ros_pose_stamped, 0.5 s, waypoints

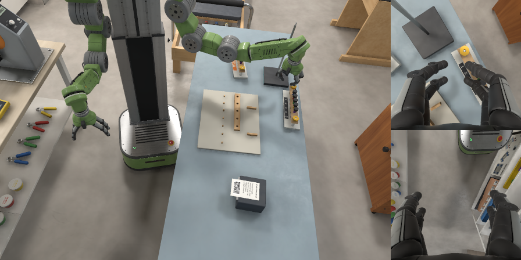R 422 -263 62, 0 0 -100, 0 100 0, 126, tips 18 -74 147, 18 74 147, -18 74 147, -18 -74 147. L 300 721 150, -18 23 -96, 77 64 1, 32, tips 18 25 147, 18 -23 147, -18 -24 147, -18 25 147. Base. Camera 1224 15 1143, -56 15 -82, 19 98 5
right_pose: {position: {x: 0.4224, y: -0.2635, z: 0.0623}, orientation: {x: 0.000, y: -1.000, z: 0.000, w: 0.000}}
right_gripper: {position: 0.1261}
right_thumb: {thumb_x: 0.0184, thumb_y: -0.0739, thumb_z: 0.1467}
right_index: {index_x: 0.0184, index_y: 0.0737, index_z: 0.1467}
right_middle: {middle_x: -0.0184, middle_y: 0.0737, middle_z: 0.1467}
right_ring: {ring_x: -0.0184, ring_y: -0.0737, ring_z: 0.1467}
left_pose: {position: {x: 0.3003, y: 0.7214, z: 0.1498}, orientation: {x: -0.419, y: -0.896, z: -0.069, w: 0.131}}
left_gripper: {position: 0.0320}
left_thumb: {thumb_x: 0.0182, thumb_y: 0.0246, thumb_z: 0.1467}
left_index: {index_x: 0.0184, index_y: -0.0233, index_z: 0.1469}
left_middle: {middle_x: -0.0184, middle_y: -0.0245, middle_z: 0.1467}
left_ring: {ring_x: -0.0184, ring_y: 0.0250, ring_z: 0.1468}
base: {forward: 0.0000, left: 0.0000, turn_left: 0.000}

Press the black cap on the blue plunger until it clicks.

right_pose: {position: {x: 0.4229, y: -0.2628, z: 0.0621}, orientation: {x: 0.000, y: -1.000, z: 0.000, w: 0.001}}
right_index: {index_x: 0.0184, index_y: 0.0736, index_z: 0.1467}
right_middle: {middle_x: -0.0184, middle_y: 0.0736, middle_z: 0.1467}
right_ring: {ring_x: -0.0184, ring_y: -0.0736, ring_z: 0.1467}
left_pose: {position: {x: 0.2681, y: 0.6429, z: 0.2001}, orientation: {x: -0.421, y: -0.901, z: -0.045, w: 0.095}}
left_gripper: {position: 0.0380}
left_thumb: {thumb_x: 0.0181, thumb_y: 0.0263, thumb_z: 0.1466}
left_index: {index_x: 0.0184, index_y: -0.0275, index_z: 0.1468}
left_middle: {middle_x: -0.0184, middle_y: -0.0269, middle_z: 0.1467}
left_ring: {ring_x: -0.0184, ring_y: 0.0271, ring_z: 0.1466}
base: {forward: 0.0001, left: 0.0000, turn_left: 0.000}
